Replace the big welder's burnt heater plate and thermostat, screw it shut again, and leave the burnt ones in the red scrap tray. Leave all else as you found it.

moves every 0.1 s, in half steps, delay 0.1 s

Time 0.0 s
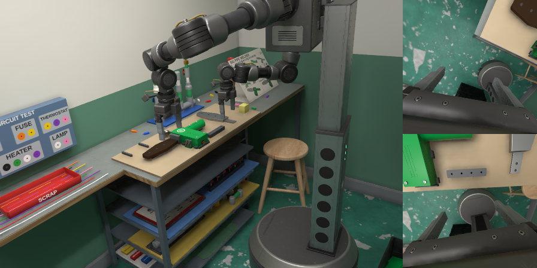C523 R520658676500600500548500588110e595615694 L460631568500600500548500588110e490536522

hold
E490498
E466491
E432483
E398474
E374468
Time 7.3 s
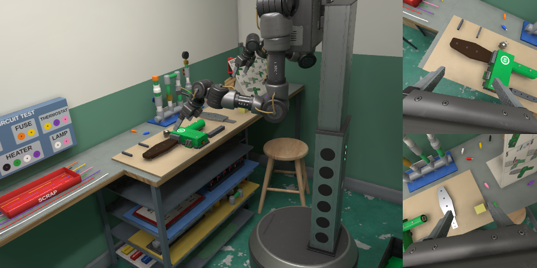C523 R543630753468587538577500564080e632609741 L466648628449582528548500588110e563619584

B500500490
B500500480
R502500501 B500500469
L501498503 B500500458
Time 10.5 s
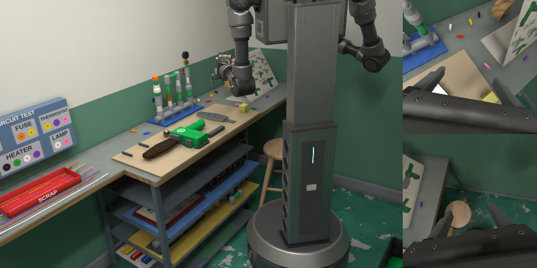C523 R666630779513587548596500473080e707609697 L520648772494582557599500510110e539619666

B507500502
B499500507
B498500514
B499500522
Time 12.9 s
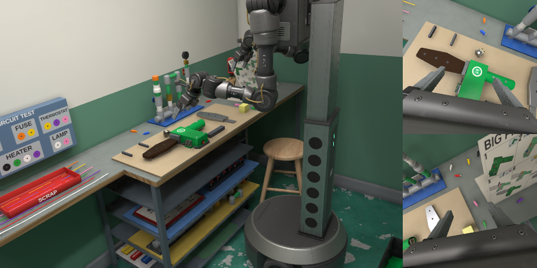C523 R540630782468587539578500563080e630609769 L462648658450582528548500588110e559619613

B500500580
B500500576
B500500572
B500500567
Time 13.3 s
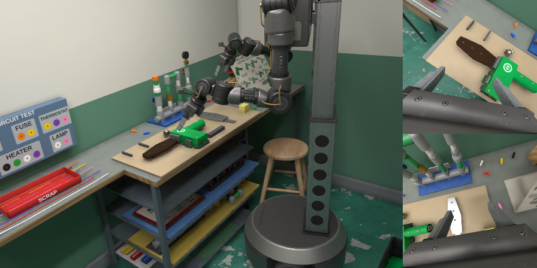C523 R514630764460587530561500579080e604609772 L467648625445582515527500596110e572619604

R501500501 B500500562
L500500503 B500500556
B500500550
B500500544
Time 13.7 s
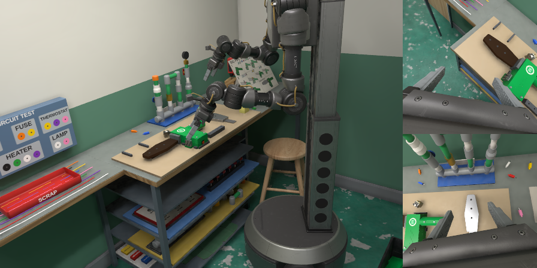C523 R498630746456587523546500589080e585609771 L476648601443582505509500600110e583619599

R501500502 B500500537
B500500530
B500500523
R501498502 L498498501 B500500515
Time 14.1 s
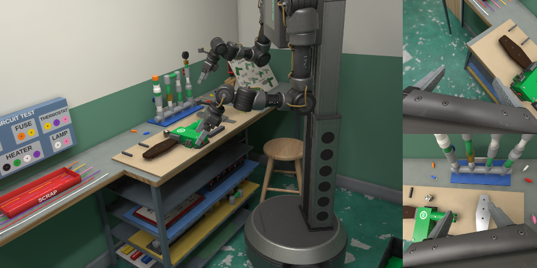C523 R489630734453587518536500593080e573609768 L484648588443582499498500600110e590619597

hold
R501500502
L501500502
hold
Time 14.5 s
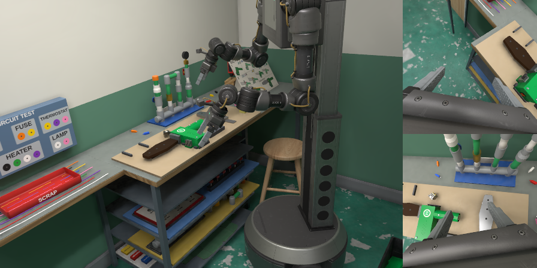C523 R487630731453587516533500594080e570609767 L486647584443582497495500600110e592619596

hold
hold
R516494532500512500500
R535488565500524500500
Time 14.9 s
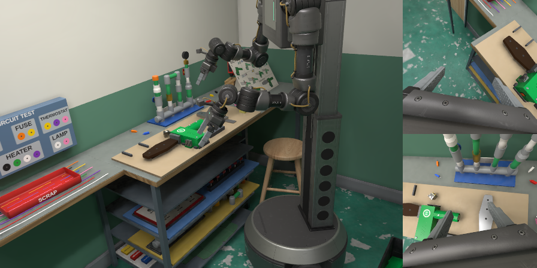C523 R487630731453587516533500594080e571609767 L486647585443582497495500600110e592619596

R550480598500536500500
R557480610500540500500
R559478614500542500500
R559478614502544499500
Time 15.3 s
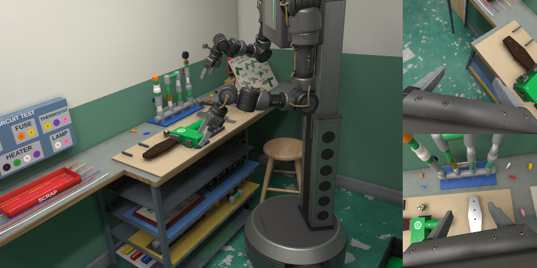C523 R497627749458587526553501585080e578605776 L486647585443582497495500600110e592619596

R558478612502544499500
R558478612502544499500
R559478614500544500500
R559480616502544499500
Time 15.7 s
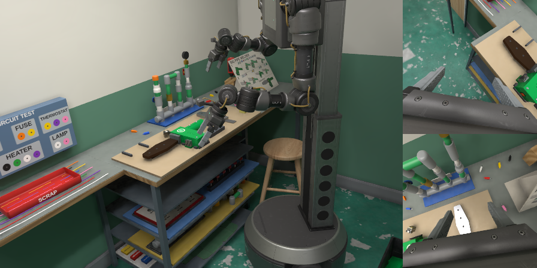C523 R508622770467587537575500567080e588598786 L486648585443582497495500600110e592619596

R553482619502544499500e544466533
R547482620502544499500
R541484622502546499500
R535486620502546499500
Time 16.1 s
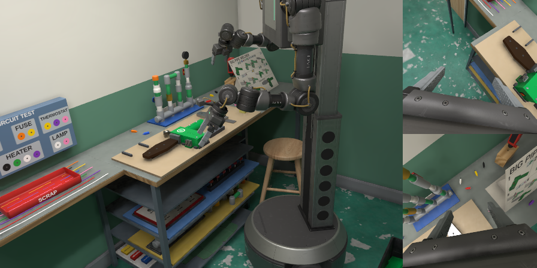C523 R517619792478587545590500543080e597593791 L486647585443582497495500600110e592619596

R530488623502546499500
R525488626500546500500
R519490627502546499500
R513492626502546499500
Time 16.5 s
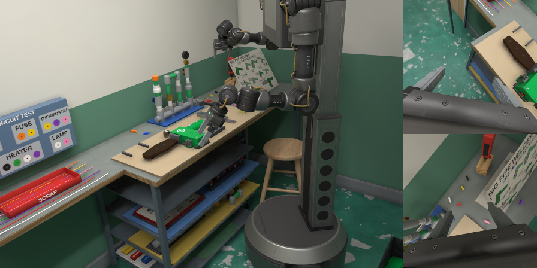C523 R523616815492587549599500515080e598591792 L486647585443582497495500600110e592619596

R511494625502546499500
R508494624500546500500
R510500623502548499500
R514512623502548499500
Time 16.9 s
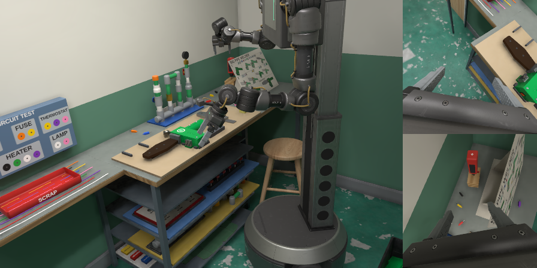C523 R525615838507587549599500485080e590591794 L486647585443582497495500600110e592619596

R521532615502538499500
R526552607501528502500
R531574592501518502500
R533584580502514499500
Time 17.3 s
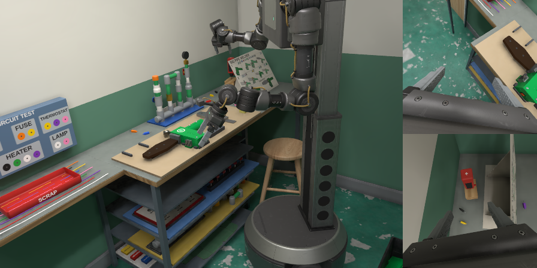C523 R529622860519587546593500463080e580590795 L486647585443582497495500600110e592619596

R531582563502510499500
R525570548502508499500
R516544528
R506522510
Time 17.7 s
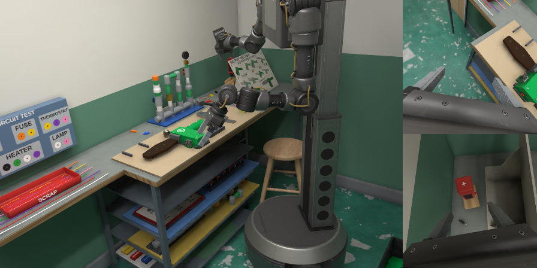C523 R535636871522587545590500456080e571594790 L486647585443582497495500600110e592619596

hold
hold
hold
hold
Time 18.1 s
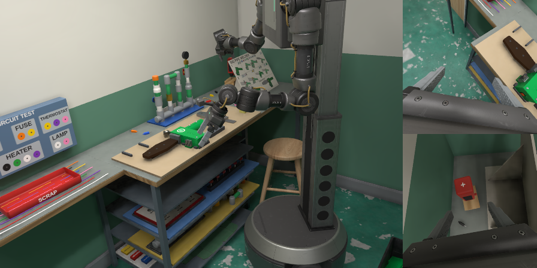C523 R535637872522586545590500456080e569594789 L486647585443582497495500600110e592619596

hold
hold
R499500498
hold
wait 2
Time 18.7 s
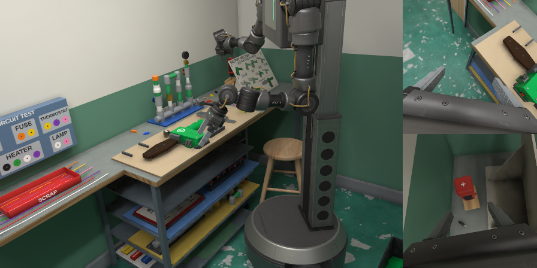C523 R535637872522586545590500456080e569594789 L486647585443582497495500600110e592619596

R509516529
R520532555500498500500
R528552569
R527560565
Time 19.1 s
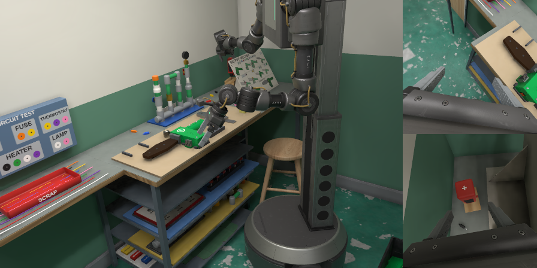C523 R537640876522586545590500456080e566593789 L486647585443582497495500600110e592619596

R527562556
R522554547
R514534529
hold
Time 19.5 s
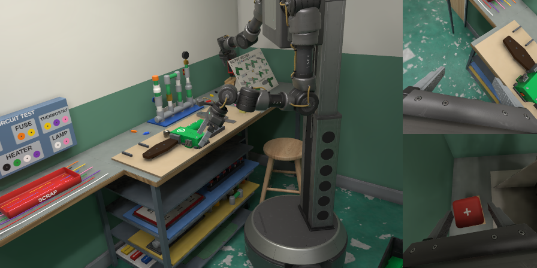C523 R541651887522587545590499457080e559586794 L486647585443582497495500600110e592619596

hold
hold
R502500499500500500460
R503500501500500500460
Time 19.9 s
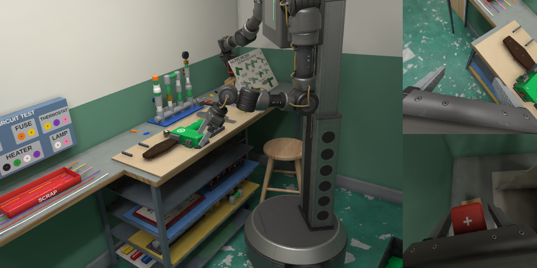C523 R542653889522586545590500457080e558584796 L486647585443582497495500600110e592619596

R501500502500500500460
R500500500500500500460
R499500498500500500460
R499500498500500500460
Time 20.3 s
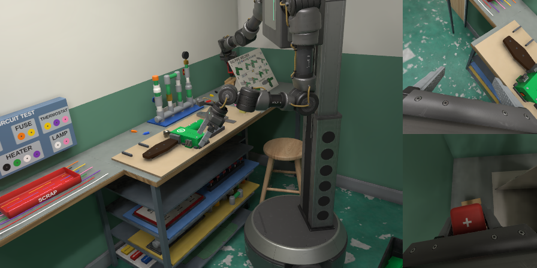C523 R542653889522586545590500457043e558584796 L486647585443582497495500600110e592619596

R500500500498500501490
R500500500498500501490
R500500500498500501490
hold
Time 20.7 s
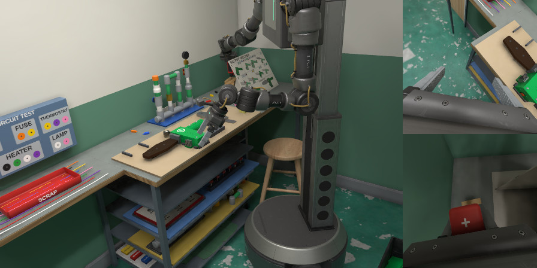C523 R542653889522586545590500457042e558584796 L486647585443582497495500600110e592619596

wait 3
R501476497
R501450497
R500422500
R499410498
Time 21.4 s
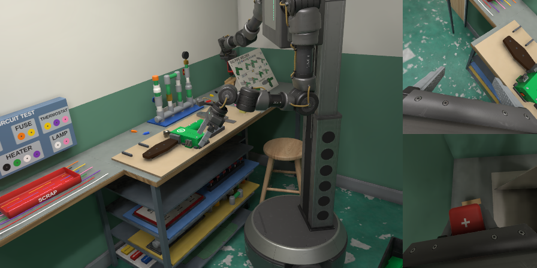C523 R542649889521587545590500457042e560586795 L486647585443582497495500600110e592619596

R499418498
R497434495502500499500
R482454471503496498500
R460468442505492497500
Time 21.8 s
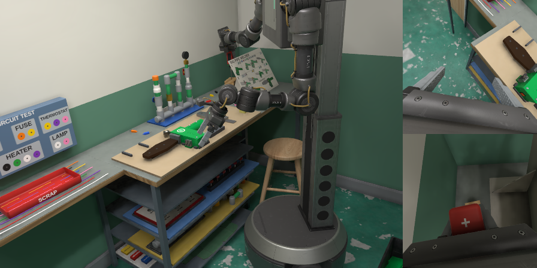C523 R542635888521587545590500457042e564586796 L486647585443582497495500600110e592619596

R444474412505488497500
R437472400505488497500
R433470393506486499500
R433472393506486499500
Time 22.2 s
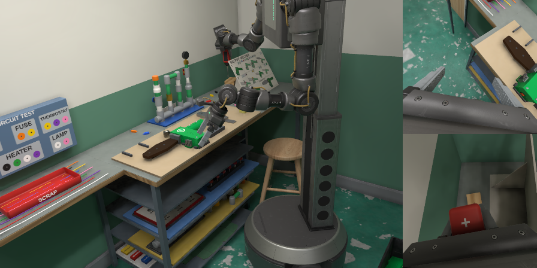C523 R533629875520585549593500463042e570592792 L486647585443582497495500600110e592619596

R436474394506486499500
R437476393507486496500
R446480388508480498500
R455484383508472498500
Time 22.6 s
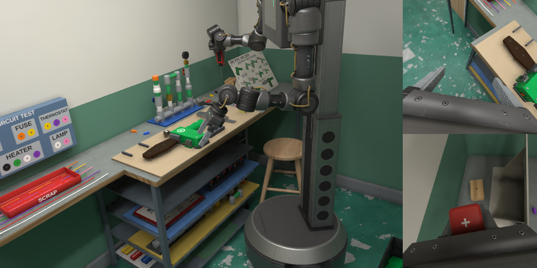C523 R521624855516582555596500472042e577591794 L486647585443582497495500600110e592619596

R465490377511462499500
R474494377512452498500
R482500375512448500500
R485504375512448500500
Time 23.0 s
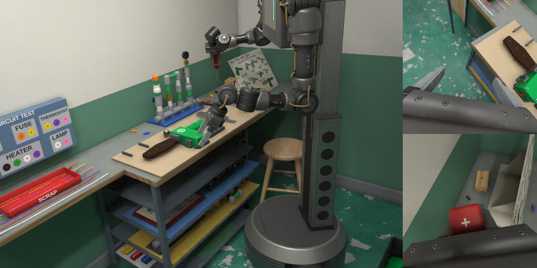C523 R513623833504578563600500494042e584585799 L486648585443582497495500600110e592619596

R484504374511448503500
R479506372511446503500
R474506372508448502500
R469508371505450502500
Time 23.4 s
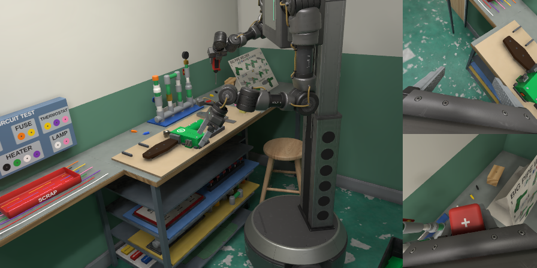C523 R510624810481573566596500527042e586575807 L486647585443582497495500600110e592619596

R464508371501454502500
R460510371498456501500
R455510371498458501500
R452510373498458501500
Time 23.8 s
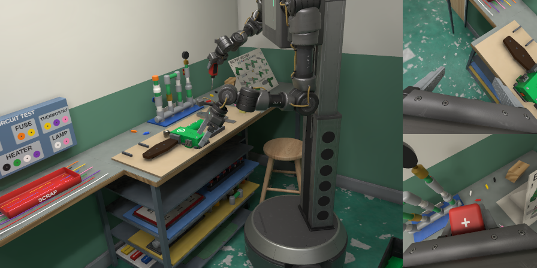C523 R504626786462571559584500555042e576571809 L486647585443582497495500600110e592619596

R451510372497458499500
R451510372499456498500
R453510368499456498500
R457506370500456500500
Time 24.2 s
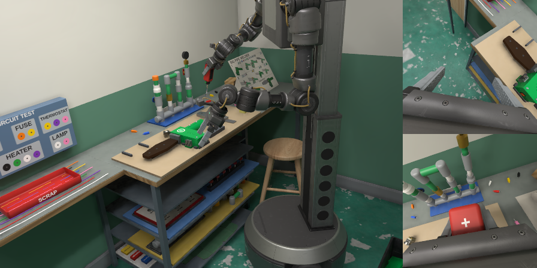C523 R496628762448572546566500575042e566580802 L486647585443582497495500600110e592619596

R463506369497460499500
R468506369497462499500
R472506369498474497500
R478504370497482495500
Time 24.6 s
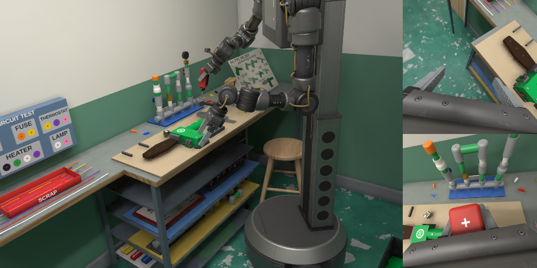C523 R489629741439572532547500588042e555588791 L486647585443582497495500600110e592619596

R484502369497490490500
R488500369495492491500
R491498370495492491500
R494498370495492491500 L500498504500500504474
